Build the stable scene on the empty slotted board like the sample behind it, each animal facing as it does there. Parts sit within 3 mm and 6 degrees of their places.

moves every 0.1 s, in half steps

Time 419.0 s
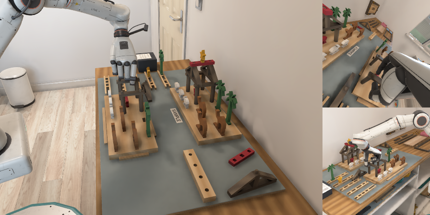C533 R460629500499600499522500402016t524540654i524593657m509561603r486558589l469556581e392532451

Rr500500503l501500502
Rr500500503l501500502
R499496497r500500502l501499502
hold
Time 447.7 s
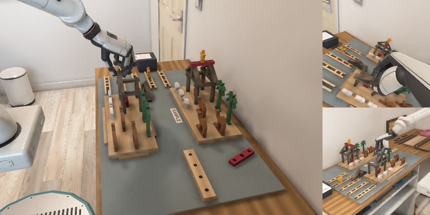C533 R452608483495599514597501526015t521548676i534584678m508584678r485561579l469560573e346503408

R500506500
R499508497
R499506497
hold
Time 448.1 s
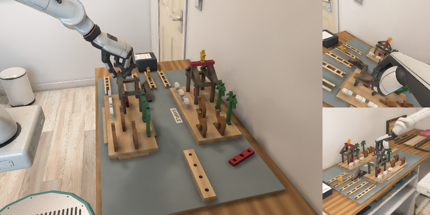C533 R452610483495599514597501526015t521548676i534584678m508584678r485561579l469560573e346503408

hold
Rt501514496i499492498m500493497
Rt500505499i500497499m500497499
Rt500499500i500501500m500501500
Rt500499500
Rt500499500i500502500m500502500
Rt500498500i500502500m500502500
Rt500495500i500506500m500506500r500499501l500499501
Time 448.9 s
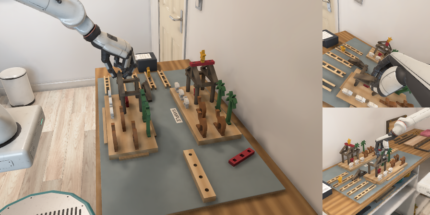C533 R452610483495599514597501526021t521545677i534587678m509587678r485561579l469560573e346503408

Rt500491500i500509500m500509500r500498506l501497504
Rt500494500r500498505l502496506
Rr500498509l501499506
Rr500500506l500499503
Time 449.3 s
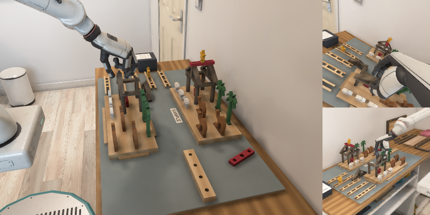C533 R452610483495599514597501526036t521538677i534595678m509595678r486558587l469556579e346503408

Rr500500505l500500502
Rr500500503l501500502
Rr500500503l501500502
Rl501500502
R500484500r500499502l500500503
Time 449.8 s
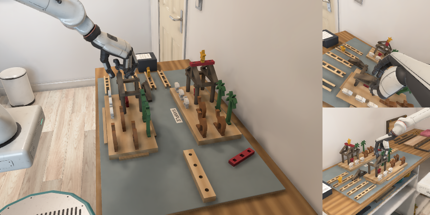C533 R452610483495599514597501526036t521538677i534595678m509595678r486558592l469556582e346503408

R504468505
R517462526497500498500r500499501l501500502
R532470550494498499500
R544490573492498498500
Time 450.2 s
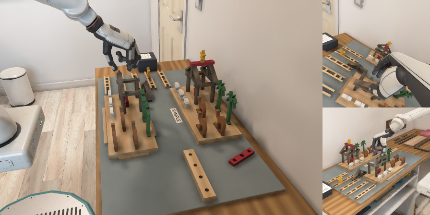C533 R455603489496599512597501526036t521538677i534595678m509595678r486557594l470556584e350503410

R551510584490498497500
R553526590490498497500
R554538588491498495500
R549552580494500494500
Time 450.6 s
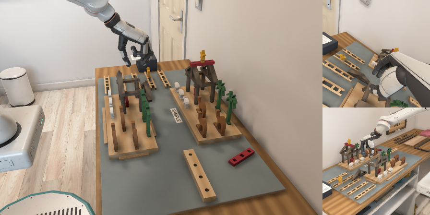C533 R467608508497600504596501527036t521538677i534595678m509595678r486557594l470556584e368505426

R541564569496500495500
R531572552498498496500
R519574531499500497500
R508558514502500497500
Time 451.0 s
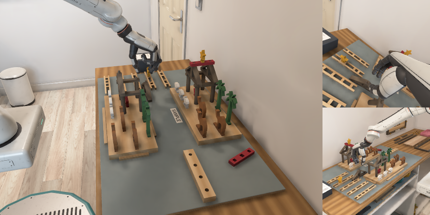C533 R474624520499600500596502527036t521538677i534595678m509595678r486557594l470556584e381511440

R501540503502500497500
R499520497
R499506497
hold
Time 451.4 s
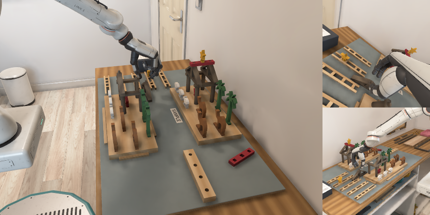C533 R475630521500600500596500528036t521538677i534595678m509595678r486557594l470556584e382512442

hold
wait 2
R498496496
hold
hold
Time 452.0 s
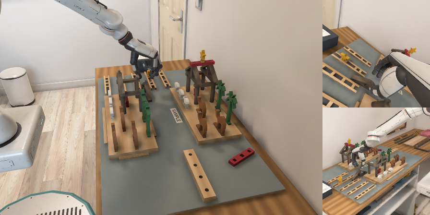C533 R475629520500600500596500527036t521538677i534595678m509595678r486557594l470556584e382512442

hold
R498510496
R496522495500498500500
R498534496
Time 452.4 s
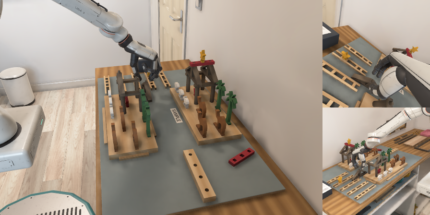C533 R474633520500600500596500528036t521538677i534595678m509595678r486557594l470556584e383513443

R499536497
R498534496
R498524496
R499510497
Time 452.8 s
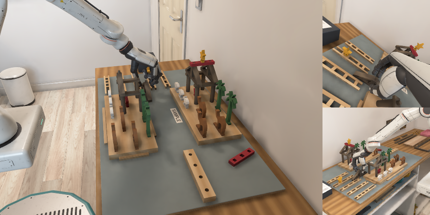C533 R474640520500600500596500528036t521538677i534595678m509595678r486557594l470556584e385515445

hold
hold
Rt500503500i500496500m500496500
Rt500506500i500494500m500494500
Ri500494500
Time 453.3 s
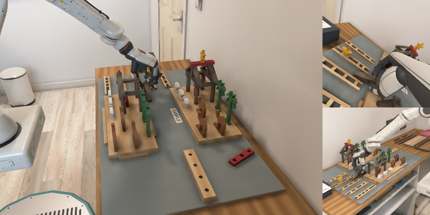C533 R474640520500600500596500528028t521542677i534591678m509591678r486557594l470556584e386515445

Rt500505500i500494500m500494500
Rt500505500i500494500m500494500
Ri500494500m500494500
Rt500505500i500494500m500494500
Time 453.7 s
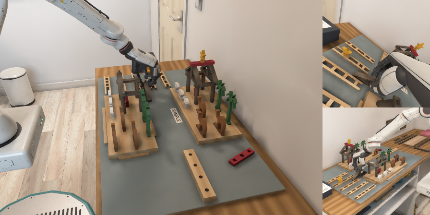C533 R474640520500600500596500528018t521546677i534585679m509585679r486557594l470556584e386515445

Rt500503499i499498499m500498499
Rt501510497i499496498m500496497r500500497l500500498
Rt502517494i498493497m500493496r500500496l500500496
Rt502518494i498492497m500492496r500500496l501500496
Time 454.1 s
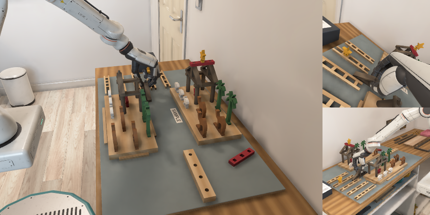C533 R474640520500600500596500528015t522548676i534584678m509584678r486557591l470556582e386515445

Ri498491497r500500496l501501496
Rm499491496r500500496l501501497
Rr500501496l501501497
Rr500501496l500501497
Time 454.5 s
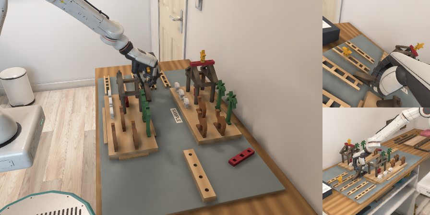C533 R474640520500600500596500528015t522548676i533584678m509584678r486557586l470557577e386515445

R499494497
R499478497t501517495m500492497r500501496l500501497
R498460496
R497436494r500501497l500501497
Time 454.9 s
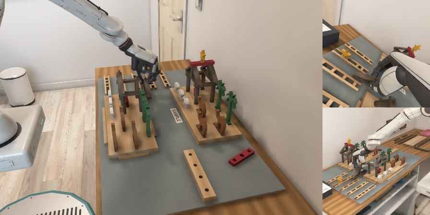C533 R474634520500600500596500528015t521548676i533584678m509584678r486558582l470558574e384513444

R497416489r499501497
R497402480
R495398468r499502499
R492402449500502500500
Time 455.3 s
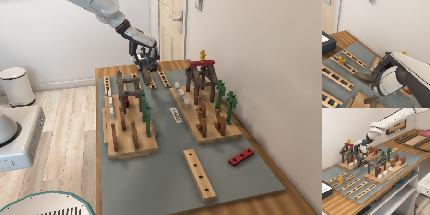C533 R474613515501600501596499528015t521548676i533584678m509584678r486560580l469559573e376508435

R487416433
R485436416500502500500
R484454406500504500500
R485484409
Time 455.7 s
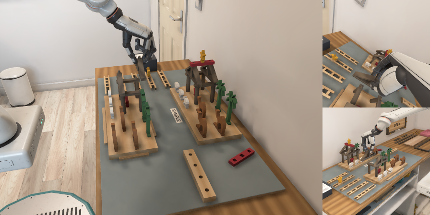C533 R471601497502600502597498526015t521548676i533584678m509584678r485560580l469559573e365504422

R488508424497502501500
R491524451
R497528477
R498520495
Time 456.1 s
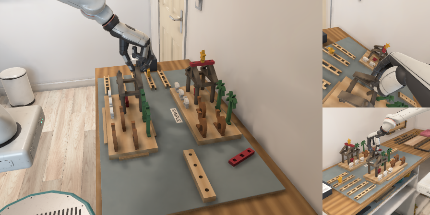C533 R469606488501600501597499525015t521548676i533584678m509584678r485560580l469559573e360503418

hold
hold
R499498497
R499500497
R499504497
